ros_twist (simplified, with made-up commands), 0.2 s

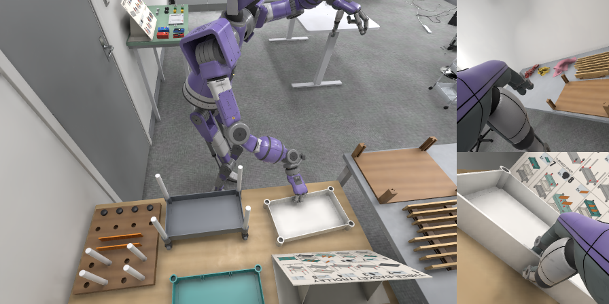R 516 -292 -5, 12 -12 -99, 66 -73 17, 0, tips 17 40 124, 24 52 126, 5 52 123, -13 50 123. L 484 199 577, 33 -9 -94, -91 24 -34, 96, tips 15 12 123, 24 -106 124, 6 -106 126, -10 -41 66. Base. Camera 406 -904 989, -25 58 -77, 92 39 0

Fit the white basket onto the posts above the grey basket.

right_twist: {linear: {x: -0.001, y: -0.002, z: 0.069}, angular: {x: 0.00, y: 0.00, z: 0.00}}
right_gripper: {position: 0.000}
right_thumb: {thumb_x: 0.001, thumb_y: 0.009, thumb_z: -0.008}
right_index: {index_x: 0.001, index_y: -0.008, index_z: -0.005}
right_middle: {middle_x: 0.000, middle_y: 0.000, middle_z: 0.000}
right_ring: {ring_x: 0.006, ring_y: -0.022, ring_z: -0.012}
left_twist: {linear: {x: 0.000, y: 0.000, z: 0.000}, angular: {x: 0.00, y: 0.00, z: 0.00}}
left_gripper: {position: 0.096}
left_thumb: {thumb_x: 0.000, thumb_y: 0.000, thumb_z: 0.000}
left_index: {index_x: 0.000, index_y: 0.000, index_z: 0.000}
left_middle: {middle_x: 0.000, middle_y: 0.000, middle_z: 0.000}
left_ring: {ring_x: 0.000, ring_y: 0.000, ring_z: 0.000}
cmd_vel: {linear: {x: 0.000, y: 0.000}, angular: {z: 0.00}}
